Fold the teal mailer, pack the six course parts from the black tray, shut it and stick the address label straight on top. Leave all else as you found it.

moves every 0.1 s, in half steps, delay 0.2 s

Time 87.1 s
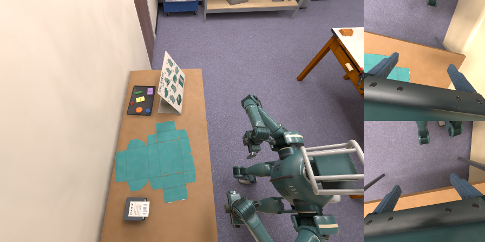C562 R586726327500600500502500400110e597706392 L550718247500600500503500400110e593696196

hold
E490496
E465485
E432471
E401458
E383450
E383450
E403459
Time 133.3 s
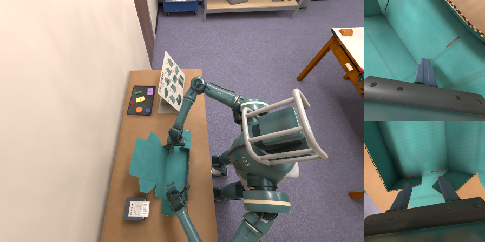C562 R482760338501600493400501508060e516676402 L474768273475582552547557432000e531698189

L442526409528466492500
L422524441522470495500
L407520480512476497500
L424516533506484500500
L460512565502492500500
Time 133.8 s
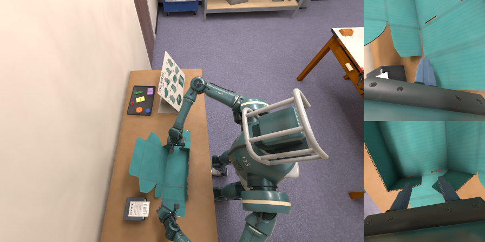C562 R482760338501600493400501508060e516676402 L457773254463572559566565462000e535702187

L513506555500496500500
L556502531498500500500e509476483
L578502525492508504500
R502518500498500504500 L572500532485514513500
L559494543477520519500
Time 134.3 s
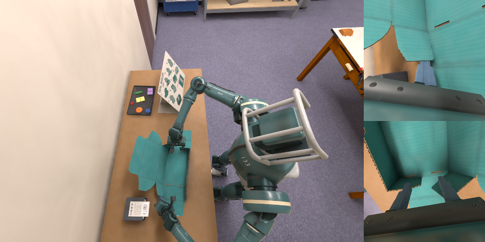C562 R483760339501600493400502507060e516677402 L461775263460572557566566463000e532700189

R502518500 L543492548471522524500e506518502
L529492550466526528500e497530512
L517492557458534533500
L504490564452540535500
L488490569456540535500
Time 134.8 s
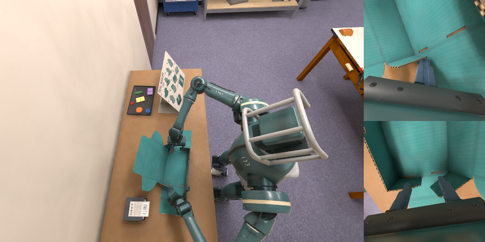C562 R483760339501600493400502507060e516677402 L472772276454576546539563433000e531704190

L476490564462534530500
L467492550470524528500
L470496532479514521500
L483498515491506511500
hold
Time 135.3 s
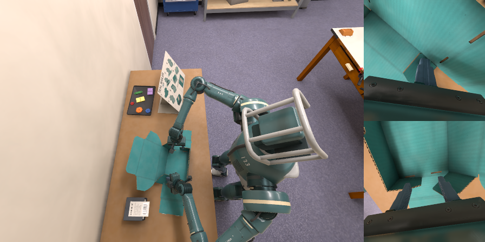C562 R483760339501600493400502507060e516676402 L466770290445576534503543410000e519707203

hold
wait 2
L498502500
L498504500
hold
L498504500
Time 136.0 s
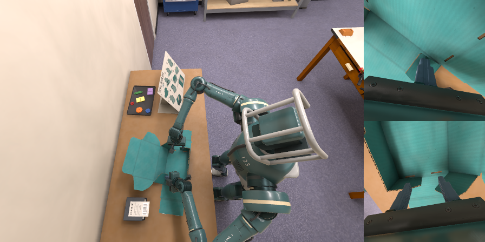C562 R483760339501600493400502507060e516676402 L465770291444575534502542409000e519707204

L498504500
hold
hold
hold
L504502498502498496500
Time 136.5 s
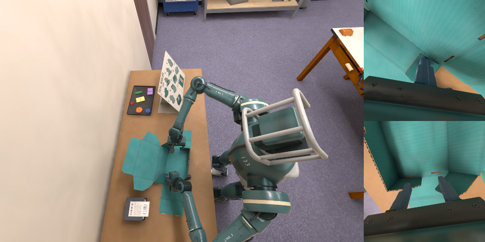C562 R483760339501600493400502507060e516676402 L465770291444575534502542409000e519707204

L537506486519486479500
L573508474536472460500
L576508467537462446500
L560508470528458440500
L546508467524458440500
L539508456523458443500
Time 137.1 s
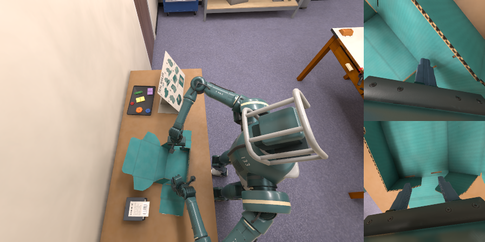C562 R483760339501600493400502507060e516677402 L480772284462583541541554427000e527706195

L525504424517460453500e542470457
L512502397512464463500e555462449
L507502387510466469500e561462450
L520502397510466471500
L553504423515470475500
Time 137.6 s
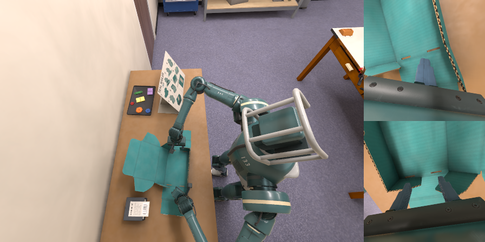C562 R483760338501600492400502507060e516677402 L486772266481588544579540454000e539698184

L589508449519474481500
L611510475517480487500
L610510497513484489500
L580510537509486485500
L538510568505488484500
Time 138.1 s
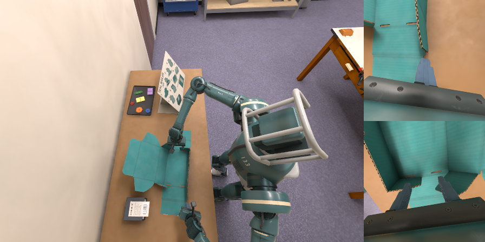C562 R483760338501600493400502507060e516677402 L506774251485584552593529479000e559690174

L483506557501492488500
L443502525
L422500507500500498500
L422500507e451512521
L429498514
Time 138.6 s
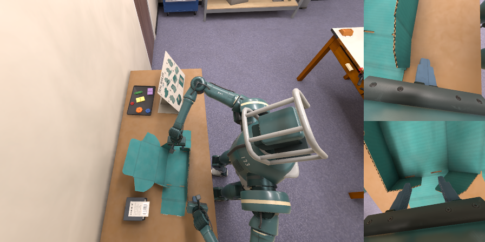C562 R483760338501600493400502507060e516677402 L506775261488584553597521488000e550697178

L435496526
L445494543
L455490557
L474490568
L490492571
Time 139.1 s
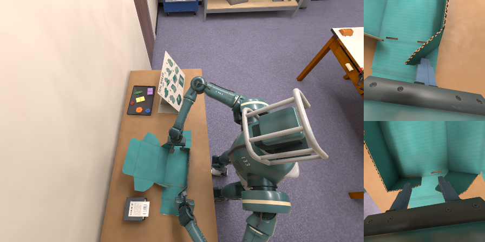C562 R483760338501600493400502507060e516676402 L490774269489584553597521487000e537701186

L512494571
L528496572500500498500
L535500556489500483500
L532502532480498469500
L519502515484498475500
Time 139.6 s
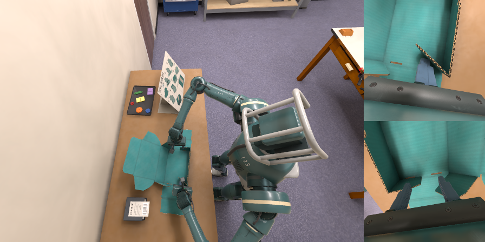C562 R483760339502600493400502507060e516676402 L492772287493586550598516487000e527705195

hold
hold
R498518498500500504503 L492496496
R497518490 L463474490496494498500
R501518482500502504507 L435448484492484498500e478466507
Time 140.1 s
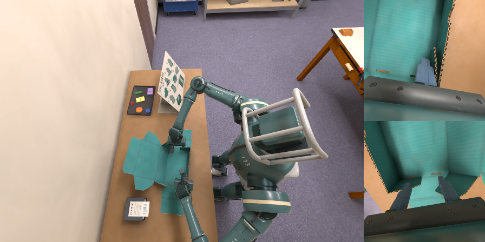C562 R483760339502600493400502507060e516676402 L495772289502590544599504487000e523705198

R501518476 L439418478484468497500e476450505
R500518474498500504511 L462408464478452493500e484444499
R498518474 L476434435477440491500
R501518478498502504513 L478476403479434487500
R499516480 L479502385481430485500
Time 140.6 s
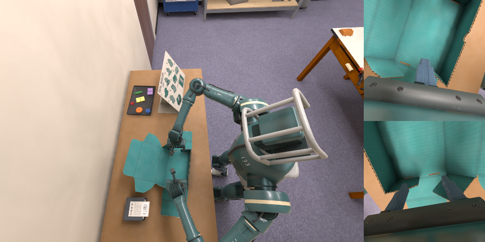C562 R482760334502600493400503506081e514677398 L483754280494595530598501519000e520694198

R501516482500502506510 L481508385481430485500
R499516486 L486512395483428487500
R501516490 L488518401485424487500
L491524410489422487500
L491528418491420489500
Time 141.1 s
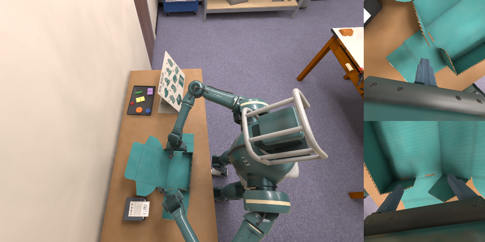C562 R482760330502600494400503507099e512677395 L479756254493599511571497571000e529691189

L493532422491418489500e517498487
R498516498498502506500 L496532428491422490500
L495520454496450494500
L499508482
hold
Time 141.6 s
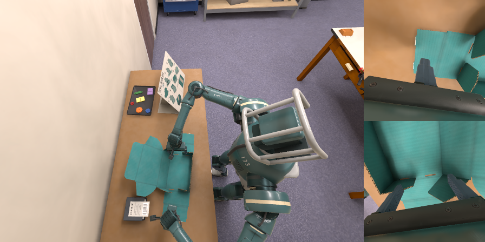C562 R482760330503600493400503507100e512678395 L477763234499600500508500600000e533692186

hold
hold
hold
R500480498 L494502504505536510500
R504448504498502508510 L492502508511572519500
R519438521491508511500 L495502510513590523500
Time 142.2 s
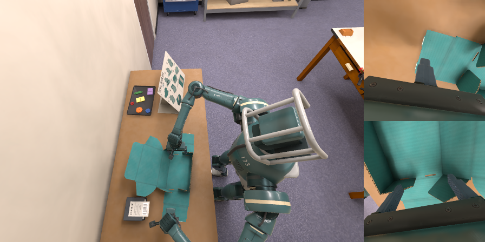C562 R482760330503600493400503507099e513677396 L477763233499600501508499600000e534692185

R538456536485514511500 L497500512513590523500
R530478528488510507500 L495502514514590525500
L493504512514590525500
R500500498 L493508510512590527500
R500502498500500500500 L491508515512588531500
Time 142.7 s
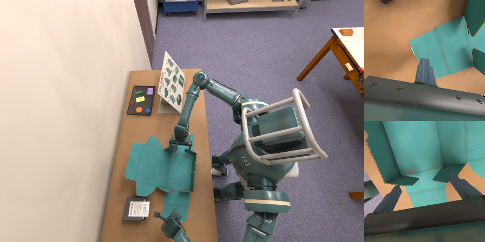C562 R488749335495599486401497514109e520672408 L476763236485597520577499564000e542692181

L489510523509582542500e514498493
L486514529505578552500e512502495
L484516533505576558500
L486522533505574558500
L486522533505570556500
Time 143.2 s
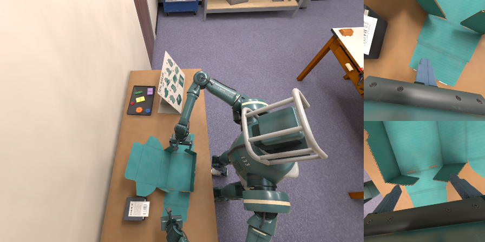C562 R488750335495599486401497514109e520672408 L473766242475587541595530495000e545693180

L488520533505566552500
L491512521504546538500e500534508
L494506508501522518500
hold
hold
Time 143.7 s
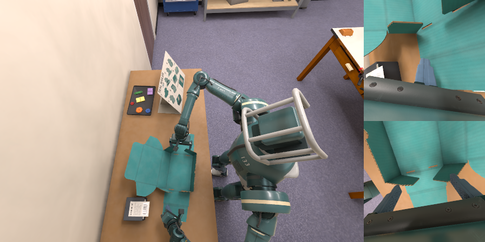C562 R488750335495599486401497514109e520672408 L469770249468573561562565455000e546700181

hold
hold
L502500500
L502498500
R500498500 L502498500
hold
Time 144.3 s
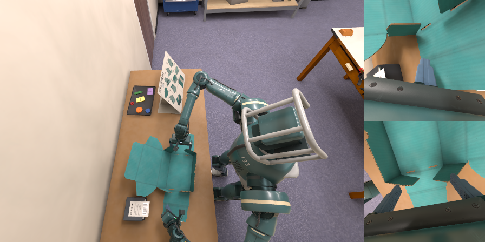C562 R488750335495599486401497514109e520672408 L470770249468573561561565454000e546700181

hold
hold
R479512509505502490500
R461524514511504481500
R463534512509504479500
R482532505505502484500
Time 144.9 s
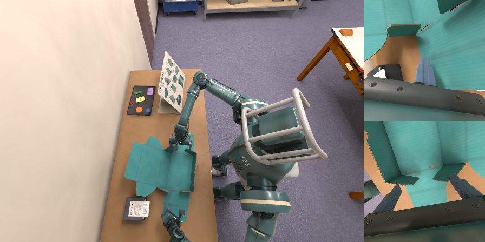C562 R485751336500599488401501515109e517673404 L470770249468573561561565454000e546700181

R506520500502498492500
R524510495500496498500e500494498
R534510492500494500500e500494498
R535510490500494498500
R533510490500492494500
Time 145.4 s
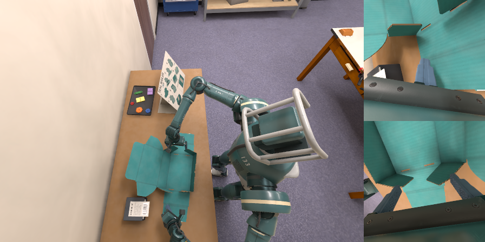C562 R484755337507599491401509515109e516674402 L470770249468573561561565454000e546700181

R530512492500492494500
R522518495500494504500
R510522499501498514483
R502520498501500512500
R500518494500502504474
